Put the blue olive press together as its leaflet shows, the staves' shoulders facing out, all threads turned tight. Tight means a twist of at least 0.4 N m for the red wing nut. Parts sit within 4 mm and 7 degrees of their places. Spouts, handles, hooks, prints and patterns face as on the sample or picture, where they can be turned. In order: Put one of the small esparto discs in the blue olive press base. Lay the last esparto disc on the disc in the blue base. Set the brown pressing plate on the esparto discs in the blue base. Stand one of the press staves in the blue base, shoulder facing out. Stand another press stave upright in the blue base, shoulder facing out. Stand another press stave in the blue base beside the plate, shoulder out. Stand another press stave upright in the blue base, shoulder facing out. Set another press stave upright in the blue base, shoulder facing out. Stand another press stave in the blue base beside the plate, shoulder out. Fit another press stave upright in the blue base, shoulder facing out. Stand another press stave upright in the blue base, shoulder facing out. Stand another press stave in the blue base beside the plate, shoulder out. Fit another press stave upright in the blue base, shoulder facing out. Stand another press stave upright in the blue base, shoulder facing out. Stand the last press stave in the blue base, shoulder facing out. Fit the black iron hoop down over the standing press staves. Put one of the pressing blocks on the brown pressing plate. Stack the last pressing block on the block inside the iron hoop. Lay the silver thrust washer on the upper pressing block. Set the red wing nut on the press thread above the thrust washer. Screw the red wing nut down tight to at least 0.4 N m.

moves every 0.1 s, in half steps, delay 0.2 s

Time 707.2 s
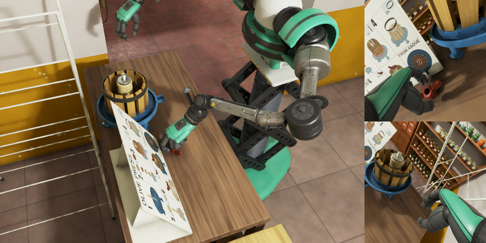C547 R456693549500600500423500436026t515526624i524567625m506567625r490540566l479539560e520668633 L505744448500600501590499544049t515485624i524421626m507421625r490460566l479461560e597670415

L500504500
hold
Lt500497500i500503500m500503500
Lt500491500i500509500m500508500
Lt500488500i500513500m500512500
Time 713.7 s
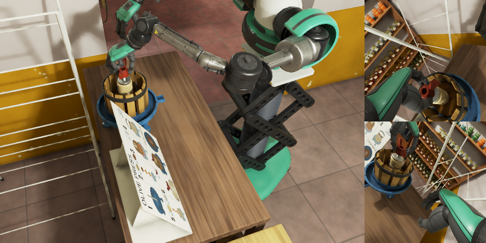C547 R456693549500600500423500436026t515526624i524567625m506567625r490540566l479539560e520668633 L457688487501600498600498493029t515476624i524433625m506432625r490458556l478458551e553652442

L502504499500546500500
L502504499499562498500e502508499
L502504499499570498500
L502504499500566500500
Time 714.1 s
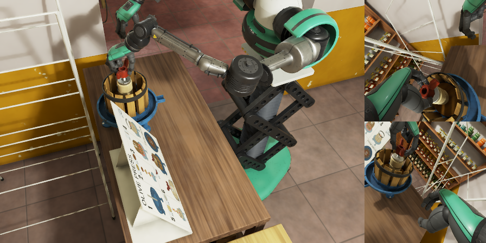C547 R456693549500600500423500436026t515526624i524567625m506567625r490540566l479539560e520668633 L458688487501600497593498463029t515476624i524433625m506432625r490458556l478458551e554654441

L502504499502558499500
L502504499502542499500
L502504499500526500500
L502504499500514500500
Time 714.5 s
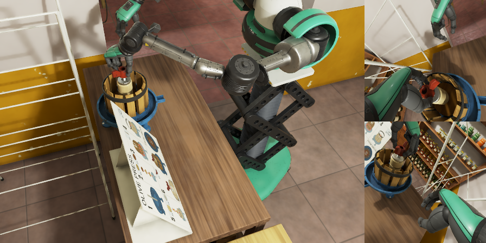C547 R456693549500600500423500436026t515526624i524567625m506567625r490540566l479539560e520668633 L458688487500600498571498429029t515476624i524433625m506432625r490458556l478458551e551656445

hold
hold
Lt501487497i499506499m500505499
Lt500496500i499502500m500502500
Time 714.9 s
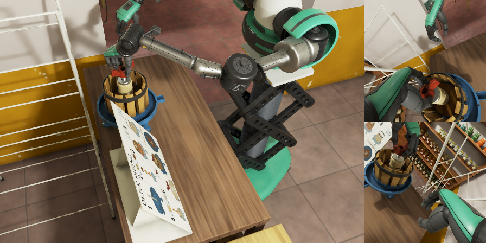C547 R456693549500600500423500436026t515526624i524567625m506567625r490540566l479539560e520668633 L458688487500600498567499425030t515477624i524432625m506431625r490458556l478458551e551656446

L500502500t500501500i500499500m500499500
Lt500501500i500499500m500499500
Lt500502500i500498500m500498500
L502502499t500502500i500498500m500498500
L502494499t500505500i500493500m500494500r500501502l500501501
L502482499t500505500i500493500m500493500r500503503
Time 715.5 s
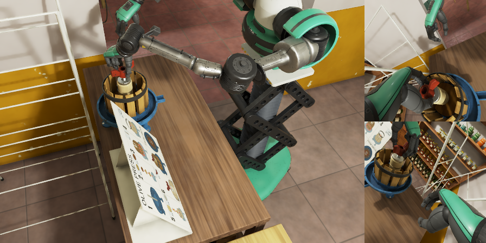C547 R456693549500600500423500436026t515526624i524567625m506567625r490540566l479539560e520668633 L458688487500600498566498425035t515479624i524430625m506429625r490458556l478458551e551656446

L501466502i500494500r500501506l501502505
L501454502r500501504l501501504
L500446500
L500448500r500500502l500500502
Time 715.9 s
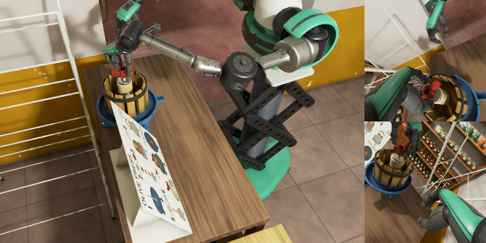C547 R456693549500600500423500436026t515526624i524567625m506567625r490540566l479539560e520668633 L458683487500600498566499425046t515484624i524423625m506423625r490460561l478461555e550653447

L500460500
L500476500r500500502l500500502
L500488500r500500502
Lr500500502l501500502
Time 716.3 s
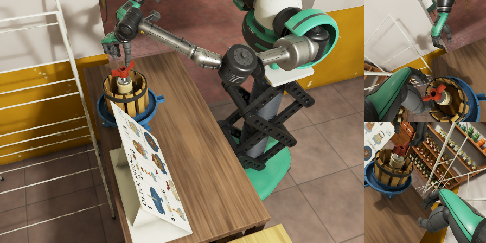C547 R456693549500600500423500436026t515526624i524567625m506567625r490540566l479539560e520668633 L458674487500600498566498425047t515484624i524422625m506422625r490460563l478461557e549649449

Lr500500502
hold
Lr500500501l500500501
hold
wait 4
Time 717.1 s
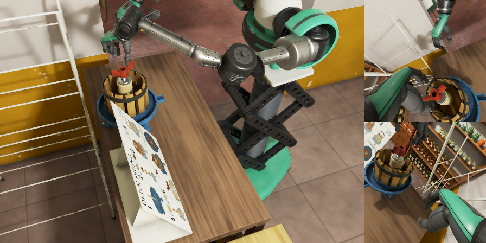C547 R456693549500600500423500436026t515526624i524567625m506567625r490540566l479539560e520668633 L458674487500600498566498425047t515484624i524422625m506422625r490460566l478461559e549649449

L501500497
hold
L500500500
hold
Li500499500
Lt516494501i500489500m500495501r500500501
Lt542472493i502467495m500479503r500500517l501501506
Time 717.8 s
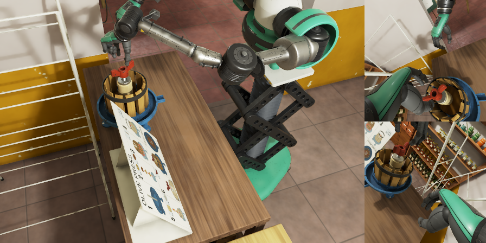C547 R456693549500600500423500436026t515526624i524567625m506567625r490540566l479539560e520668633 L458674487500600498566498425047t515484624i524422625m506422625r490460566l478461559e549649449

Lt552450477i502447481m499456498r497473548l497492530
Lt536435460i502453477m498441485r493422546l487459544
Lt504437455i501472482m498453480r493402516l480422522
Lt486458470r496423484l483427496
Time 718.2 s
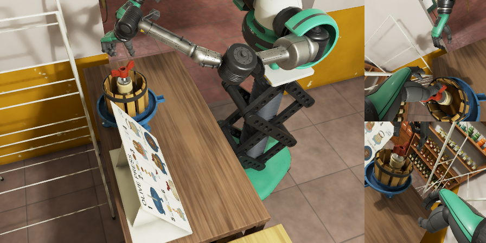C547 R456693549500600500423500436026t515526624i524567625m506567625r490540566l479539560e520668633 L458674487500600498566498425049t571438605i526372611m505378624r487434615l476452591e549649449

Lt490483487i500494494m500490491r500475487l493463487
Lt495498501i501500500m500502501r500496497l499491493
Lt496508511i501511509m500549519r501523513l501505504
Lt487514517i502519515m501597499r504575509l507542513
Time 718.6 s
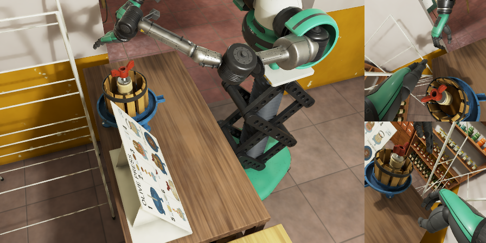C547 R456693549500600500423500436026t515526624i524567625m506567625r490540566l479539560e520668633 L458674487500600498566498425028t561399575i527360601m504353608r483363605l459384591e549649449

Lt478519516i502522515m501595458r507597470l516575492
Lt478516511m500556442r506570444l517569462
Lt486509503r503526449l516534454
Lt493502498i500507504l506506472
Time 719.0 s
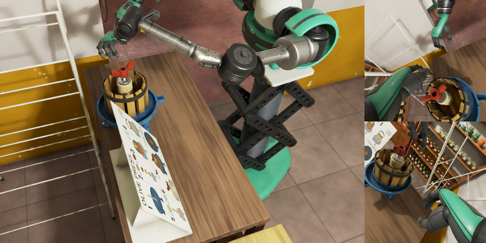C547 R456693549500600500423500436026t515526624i524567625m506567625r490540566l479539560e520668633 L458674487500600498566498425000t540417595i529383618m505459581r490461584l473457585e549649449

Lt498502500m500500493r500500494
L502500499500498500500t499502500m500499495r500499496l500499495
L504500503499494498500
L506500504498488496500l500500498
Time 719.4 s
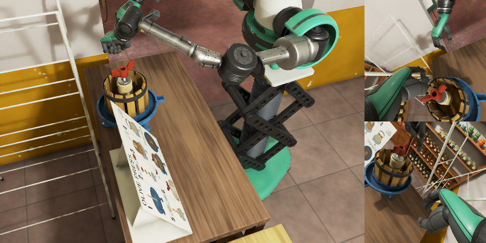C547 R456693549500600500423500436026t515526624i524567625m506567625r490540566l479539560e520668633 L458674487500600498567498426000t533421595i529390622m505460565r490463561l478463557e549649449

L512498507497476495500r500500499l500500499e510488484
L521498510497462490500
L526498512496452488500
L529500514496448487500
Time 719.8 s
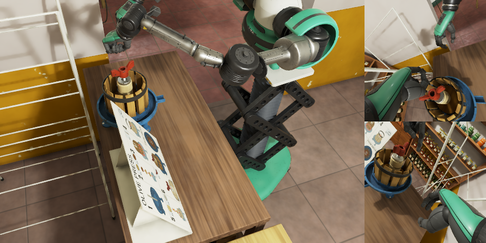C547 R456693549500600500423500436026t515526624i524567625m506567625r490540566l479539560e520668633 L460674488505600496578494438000t533422595i529390622m505460564r490462559l478462554e551647446

L529500514495444485500
L528500515495444485500
L527500514496446487500
L526504512496450488500e497476508
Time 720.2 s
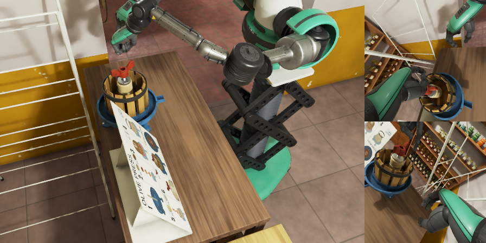C547 R456693549500600500423500436026t515526624i524567625m506567625r490540566l479539560e520668633 L467674491516599497595484472000t533422595i529390622m505460564r490462559l478462554e553644444

L522512509497460490500
L519522506498474492500
L513528505497486495500
L510528502
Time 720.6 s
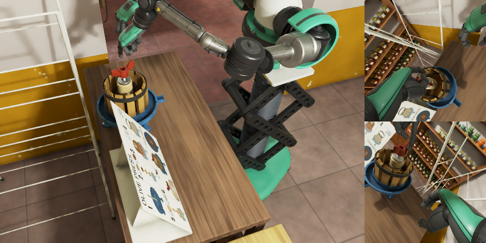C547 R456693549500600500423500436026t515526624i524567625m506567625r490540566l479539560e520668633 L472677493523597501597477501000t533422595i529390622m505460564r490462559l478462554e553641445

L505522502
L504514500
hold
hold
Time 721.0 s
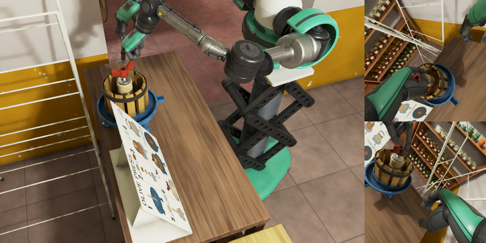C547 R456693549500600500424500436026t515526624i524567625m506567625r490540566l479539560e520668633 L473681494524597500597476504000t533422595i529390622m505460564r490462559l478462554e553643444

hold
L520500495
L542500486
L550500462
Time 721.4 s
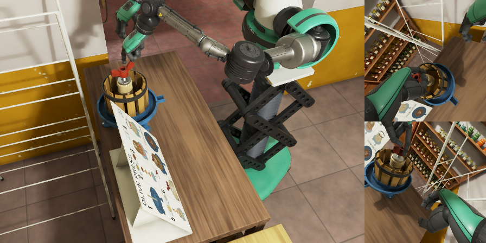C547 R456693549500600500423500436026t515526624i524567625m506567625r490540566l479539560e520668633 L474682493525597500597475503000t533422595i529390622m505460564r490462559l478462554e554643443

L541500439
L512500425i499502500
L479500426i498502500
L443502448e487496515
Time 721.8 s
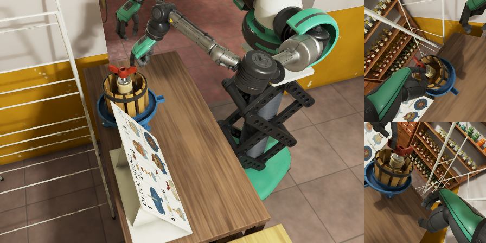C547 R456693549500600500423500436026t515526624i524567625m506567625r490540566l479539560e520668633 L482682483524597500597476503000t533422595i530390621m505460564r490462559l478462554e561645433

L425504479
L426502521
L442502553i499499500
L476500574
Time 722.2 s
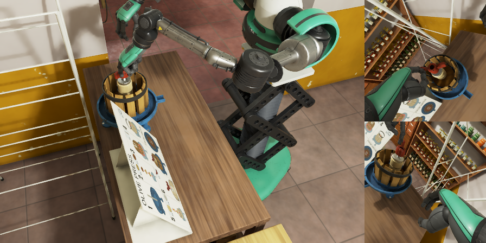C547 R456693549500600500423500436026t515526624i524567625m506567625r490540566l479539560e520668633 L469682477525597501597475503000t533422595i528392622m505460564r490462559l478462554e555645440

L514500578i500498500
L550500560501500502500i502498499
L571500532e525496461
L576500491i503501500e544494440
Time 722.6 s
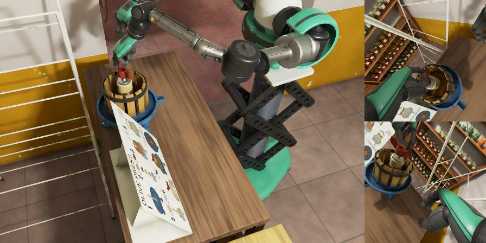C547 R456693549500600500424500436026t515526624i524567625m506567625r490540566l479539560e520668633 L469683491524597500597476504000t533422595i527389621m505460564r490462559l478462554e552645445

L566500458e549502438
L535500431e540508451
L501500421i499503501e529510468
L463502434i498503502e503506496
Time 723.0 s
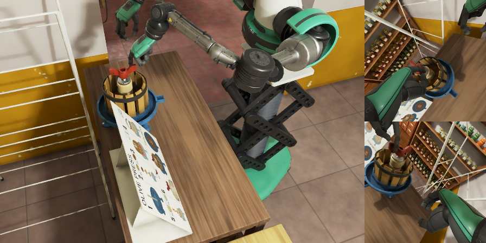C547 R456693549500600500423500436026t515526624i524567625m506567625r490540566l479539560e520668633 L482683485524597501597476503000t533422595i531388620m505460564r490462559l478462554e561645434

L434502457i498502501e477502525
L423502498e453494554
L429502533i498499500
L456500564i499498499
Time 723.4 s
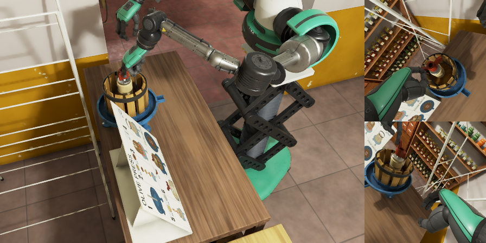C547 R456693549500600500423500436026t515526624i524567625m506567625r490540566l479539560e520668633 L471683476525597501597475503000t533422595i529393622m505460564r490462559l478462554e557645437

L489504577i500497499
L528502571i501498499
L557500552i502498499
L575500516
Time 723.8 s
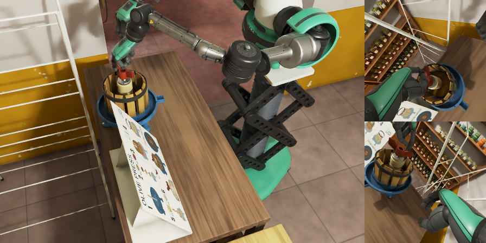C547 R456693549500600500424500436026t515526624i524567625m506567625r490540566l479539560e520668633 L467684490525597501597475504000t533422595i527390621m505460564r490462559l478462554e552645446

L577500480i502501500e544496440
L556500446
L525500425i501503501
L483500426i499503501
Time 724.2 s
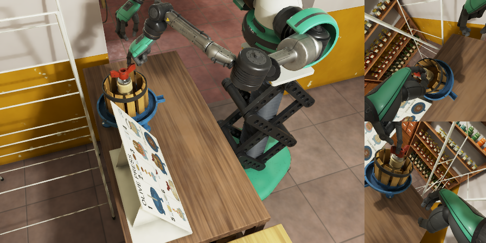C547 R456693549500600500423500436026t515526624i524567625m506567625r490540566l479539560e520668633 L481684488524597500597476503000t533422595i530388620m505460564r490462559l478462554e560645435

L450502440
L429504473i498501501
L423504507i498501501
L438502546i498500500
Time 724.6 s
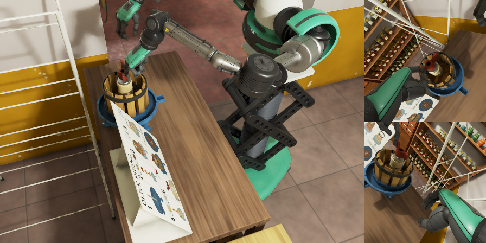C547 R456693549500600500423500436026t515526624i524567625m506567625r490540566l479539560e520668633 L474684476525597501597475503000t533422595i530392622m505460564r490462559l478462554e559646435

L466500571i499498499
L505498578i500497499e486492525
L540498567i501496499e503490496
L568500538i502498499e522494467
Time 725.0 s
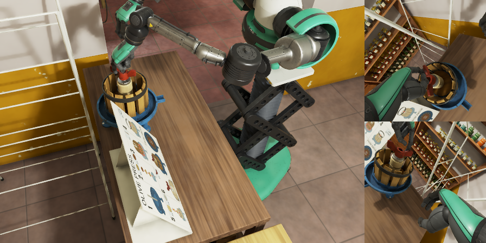C547 R456693549500600500424500436026t515526624i524567625m506567625r490540566l479539560e520668633 L466685487525597501597475504000t533422595i527392622m505460564r490462559l478462554e551645446

L578500504i502500500
L569500464
L547502437
L507502423i500504502
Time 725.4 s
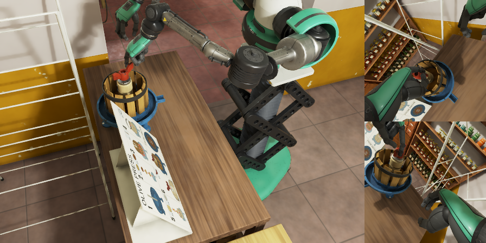C547 R456693549500600500423500436026t515526624i524567625m506567625r490540566l479539560e520668633 L480685490524597500597476503000t533422595i530387620m505460564r490462559l478462554e558645437

L471502427
L440502451i499503501
L426502485i498501500
L428502527e451490562
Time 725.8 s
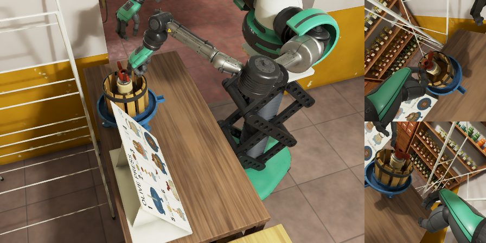C547 R456693549500600500423500436026t515526624i524567625m506567625r490540566l479539560e520668633 L476685476524597501597476503000t533422595i530392622m505460564r490462559l478462554e561647434

L445502556i499497499
L481500574
L518502576i500496499
L553500557i501497499
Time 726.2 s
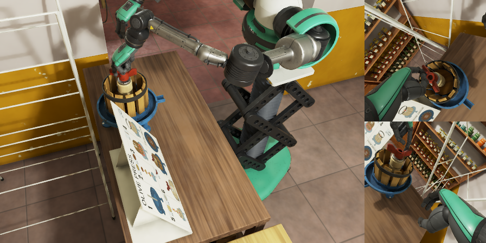C547 R456693549500600500424500436026t515526624i524567625m506567625r490540566l479539560e520668633 L465686485525597501597475504000t533422595i527392622m505460564r490462559l478462554e552645445

L573500526
L576500487i502500500e544498440
L565500455
L532500429
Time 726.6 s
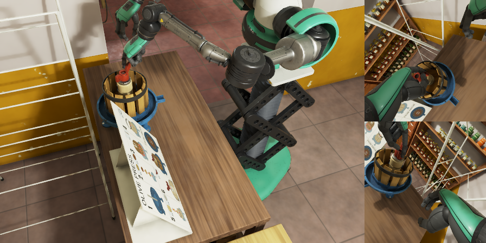C547 R456693549500600500424500436026t515526624i524567625m506567625r490540566l479539560e520668633 L478686491524597500597476504000t533422595i528387620m505460564r490462559l478462554e556646439

L498500423
L471502436i499503501
L457502459
L459500480i499502500
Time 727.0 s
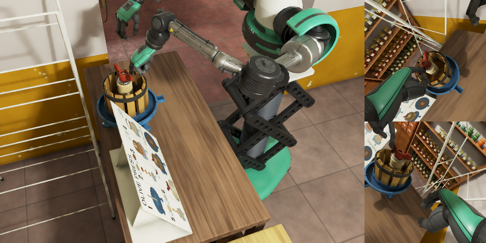C547 R456693549500600500423500436026t515526624i524567625m506567625r490540566l479539560e520668633 L479686477524597501597476503000t533422595i530389621m505460564r490462559l478462554e562647432

L468500494i498501500
L482500500
hold
hold
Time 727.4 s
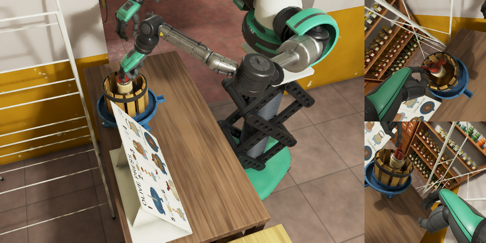C547 R456693549500600500423500436026t515526624i524567625m506567625r490540566l479539560e520668633 L473686475525597501597475503000t533422595i528392622m505460564r490462559l478462554e559647435

hold
Li500498499
hold
hold
Li501497499
